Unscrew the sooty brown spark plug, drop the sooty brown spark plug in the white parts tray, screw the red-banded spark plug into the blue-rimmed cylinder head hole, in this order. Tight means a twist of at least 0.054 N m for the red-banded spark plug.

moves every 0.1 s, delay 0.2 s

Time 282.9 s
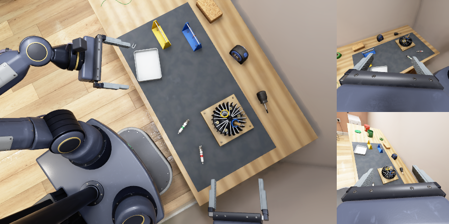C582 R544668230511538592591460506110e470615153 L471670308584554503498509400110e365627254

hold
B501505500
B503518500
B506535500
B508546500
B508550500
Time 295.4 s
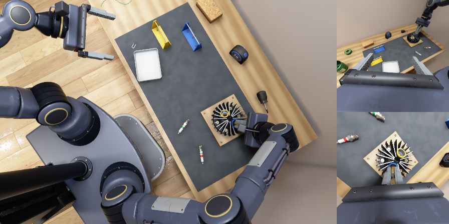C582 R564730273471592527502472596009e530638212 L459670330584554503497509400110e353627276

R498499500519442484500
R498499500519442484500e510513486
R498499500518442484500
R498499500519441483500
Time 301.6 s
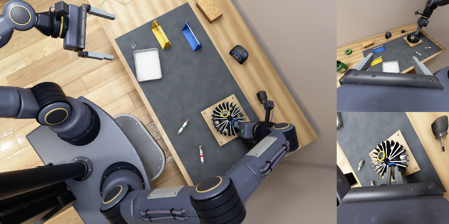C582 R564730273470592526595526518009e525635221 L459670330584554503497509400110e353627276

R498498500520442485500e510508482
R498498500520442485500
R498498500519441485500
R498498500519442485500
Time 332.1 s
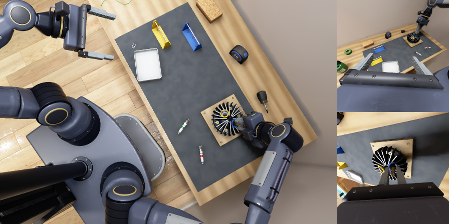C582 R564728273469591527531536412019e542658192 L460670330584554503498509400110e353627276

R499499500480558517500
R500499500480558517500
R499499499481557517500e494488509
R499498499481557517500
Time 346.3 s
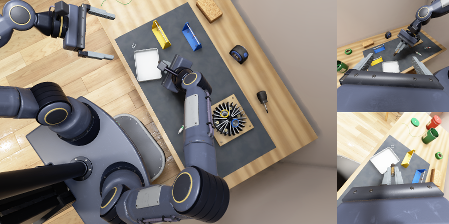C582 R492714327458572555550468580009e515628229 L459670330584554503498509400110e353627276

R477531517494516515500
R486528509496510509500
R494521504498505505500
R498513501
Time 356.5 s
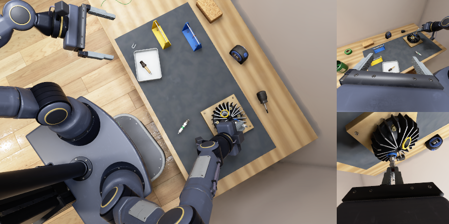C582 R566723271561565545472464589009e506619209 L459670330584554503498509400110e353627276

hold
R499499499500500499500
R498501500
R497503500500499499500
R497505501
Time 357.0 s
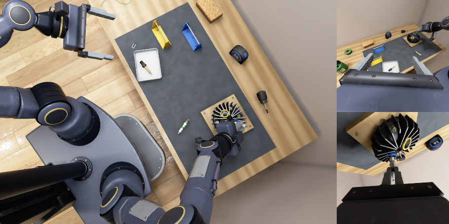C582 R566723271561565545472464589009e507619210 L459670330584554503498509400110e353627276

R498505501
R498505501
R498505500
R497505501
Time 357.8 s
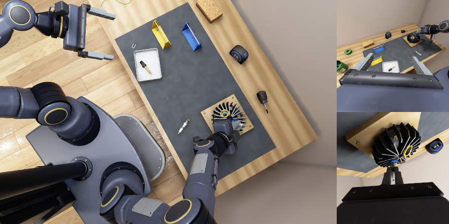C582 R564728273561565546471465589009e510621212 L459670330584554503498509400110e353627276

R499499499
hold
hold
hold
hold
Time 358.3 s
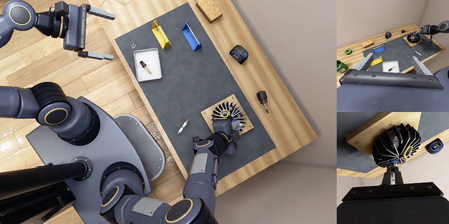C582 R564728273561564546471464589009e510622213 L459670330584554503498509400110e353627276

R499499499500500500533
hold
hold
hold
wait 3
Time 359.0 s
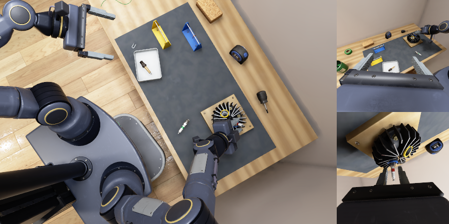C582 R564728273561564546471464589036e510622212 L459670330584554503498509400110e353627276

R500500500499499504500
R501500501497497509500
R502500501495494516500
R501500500493491521500
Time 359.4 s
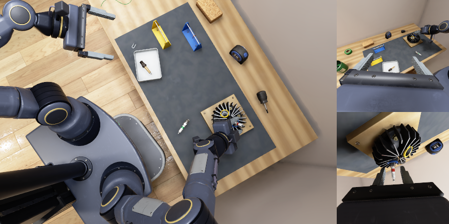C582 R564728273560566546471464589042e510621212 L459670330584554503498509400110e353627276

R499500500492488525500
R498501500490485525500
R498501499489480523500
R497500499490474519500
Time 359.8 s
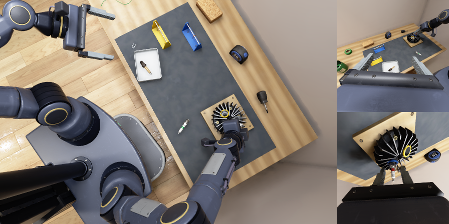C582 R565728273534583545470464589042e508620212 L459670330584554503498509400110e353627276

R497500498492470516500
R498500498494469514500
R499499499496473511500
R499499500498478509500
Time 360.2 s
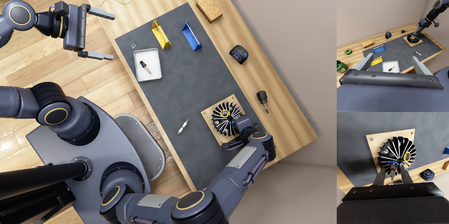C582 R564728273495593537451466580042e516626216 L459670330584554503498509400110e353627276

R498499500500485507500
R499500499500491504500
R499499500500496502500
hold
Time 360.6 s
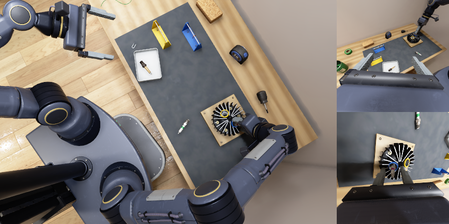C582 R564728273472592528433460562042e524634220 L459670330584554503498509400110e353627276

hold
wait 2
R500499499500500500484
R500498498500500500460
R500498499500500500460
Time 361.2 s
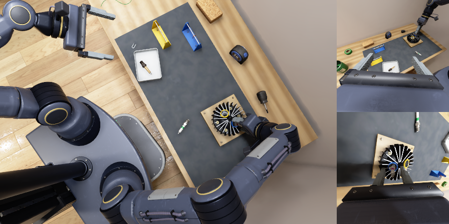C582 R564728273470591527431459560042e526635220 L459670330584554503498509400110e353627276

R499499499501500499460
R499500500501500499466
R499499499500500500500
hold
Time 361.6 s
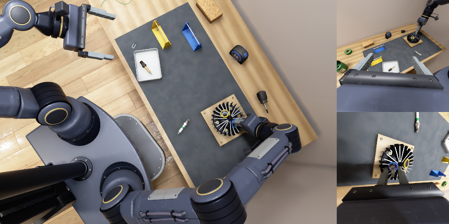C582 R564728273470591527431459560019e525635220 L459670330584554503498509400110e353627276

R500499499499503501500
R500499499493521506500
R500499499486540512500
R500499500483551515500
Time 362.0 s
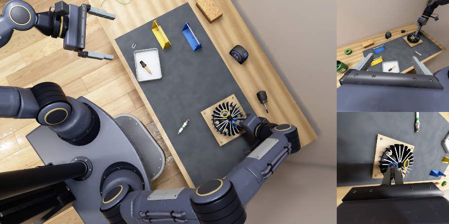C582 R564728273470591528432459561009e525635220 L459670330584554503498509400110e353627276

R500499499482554516500
R500499499482554516500
R500499499482553516500
R500499499482553516500
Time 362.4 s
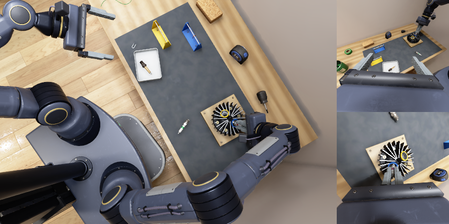C582 R564728273470591528492469595009e523634225 L459670330584554503498509400110e353627276

R500499499482554516500
R500499499482553516500
R500499499481554516500
R500499499482553516500e492502520
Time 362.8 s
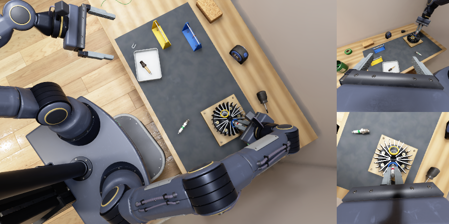C582 R564728273470591528565498576009e521634230 L459670330584554503498509400110e353627276

R500499499482553516500
R500499499482553516500
R500499499481554516500
R500499499481553516500
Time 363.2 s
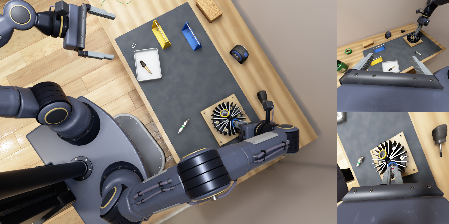C582 R564728273470591528595529508009e518634237 L459670330584554503498509400110e353627276

R500499499482553516500
R499499499482553516500
R499499499482551516514
R499499499489533510510
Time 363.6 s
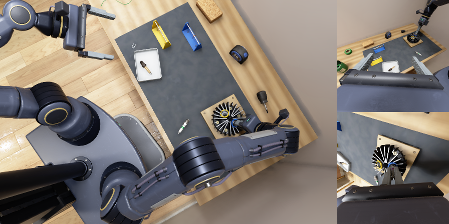C582 R564728273470591528564541435009e515636244 L459670330584554503498509400110e353627276

R499499499495513504500
hold
hold
hold
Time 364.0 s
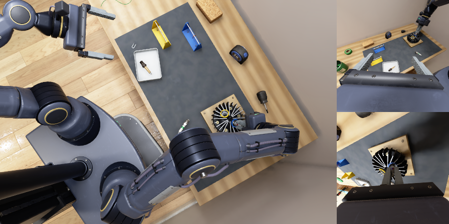C582 R564728273470591528519534408009e514637247 L459670330584554503498509400110e353627276

R500499499501496499500
R500499499508477493500
R500499499515456487500e504497490
R499500499518445484500
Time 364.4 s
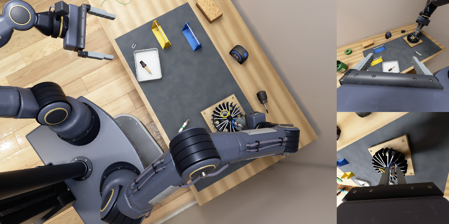C582 R564728273470591527521534408019e514637247 L459670330584554503498509400110e353627276

R499500500518444483500
R499499500519442483500
R499499499520441483500
R500499499520442483500
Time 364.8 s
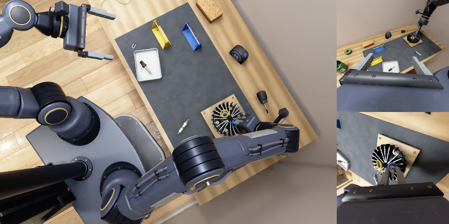C582 R564728273470591527579540453019e516636242 L459670330584554503497509400110e353627276

R500499499519442483500
R499499499519442482500
R499499499519442483500
R499499499520442483500
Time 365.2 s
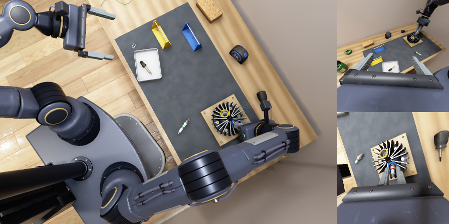C582 R564728273470591527593523527019e519634235 L459670330584554503497509400110e353627276

R500499500520442483500
R499500499519443483500
R499499500519442482500e506501488
R499499499519442482500
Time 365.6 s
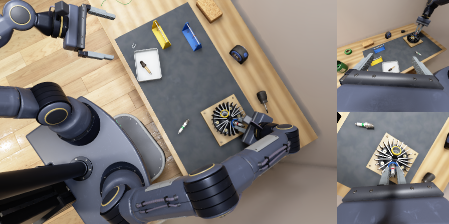C582 R564728273470591528534483593019e522634227 L459670330584554503497509400110e353627276

R499499499519442483500
R500500499519443483500
R500499500519442483500
R499499499519441482500
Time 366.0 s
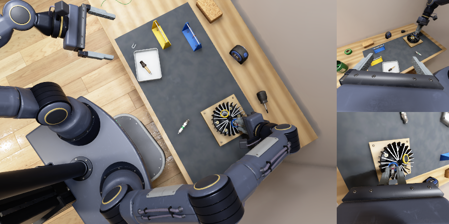C582 R564728273470591527451461578019e525634222 L459670330584554503497509400110e353627276

R499499499519442483500
R499499499519443483500
R499500500520442483500
R499499500520442483500
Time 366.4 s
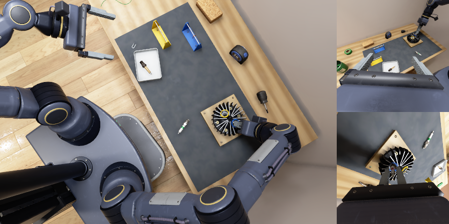C582 R564728273470591527405468504019e528636216 L459670330584554503497509400110e353627276

R499499499519443483500
R499499499519444482500
R499500499519443482500e505506490
R499499500520441482500
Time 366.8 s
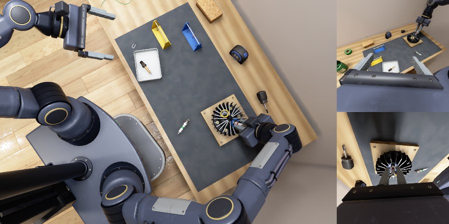C582 R564728273469591527431499427019e531639210 L460670330584554503497509400110e353627276

R500499500518446484481
R500499499512464490500
hold
R498500500501498499500
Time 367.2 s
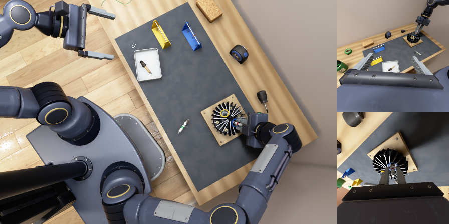C582 R564728273470591528508531405019e533642205 L459670330584554503497509400110e353627276

hold
hold
hold
hold
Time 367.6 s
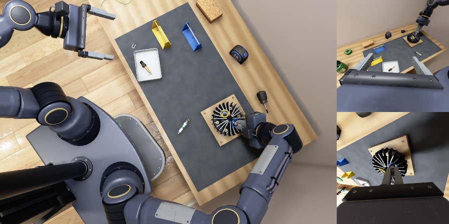C582 R565728273470591528520534408009e534643204 L459670330584554503497509400110e353627276

R498500499492523507500
R498500499485546514500
R498500499480558517500
R498500500480558517500
R499500500480557517500
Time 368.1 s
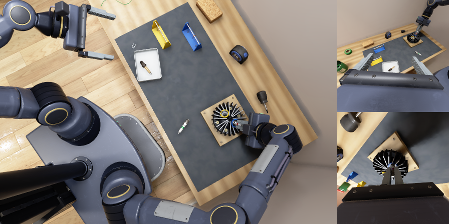C582 R565728273470591528477522405009e533641206 L459670330584554503498509400110e353627276

R499500500480558518500
R499500500480559518500
R499500500480558517500
R499500500479559518500
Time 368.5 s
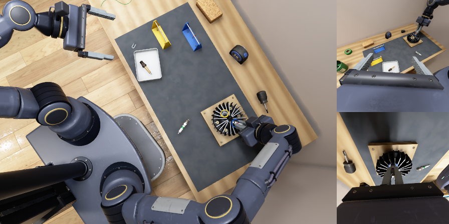C582 R564728273470591528414487451009e530638211 L459670330584554503498509400110e353627276

R499500500480558518500
R499500500480557517500
R500500500480557518500
R500500500480557518500e493497520
